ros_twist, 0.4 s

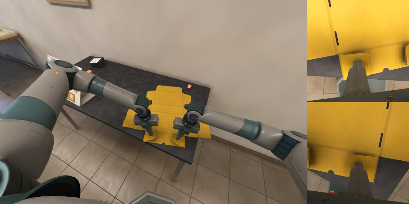R 511 -31 32, -2 16 -99, 10 -98 -16, 0. L 494 134 33, 2 -17 -99, 11 -98 17, 0. Base. Head 15 46. Camera 134 21 709, 67 18 -72, 26 -97 0

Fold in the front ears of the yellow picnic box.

right_twist: {linear: {x: 0.015, y: -0.075, z: 0.101}, angular: {x: -0.10, y: -0.01, z: 0.00}}
right_gripper: {position: 0.000}
left_twist: {linear: {x: 0.001, y: 0.079, z: 0.101}, angular: {x: 0.10, y: 0.01, z: 0.00}}
left_gripper: {position: 0.000}
cmd_vel: {linear: {x: 0.000, y: 0.000}, angular: {z: 0.000}}
head: {pan: 0.00, tilt: 0.00}
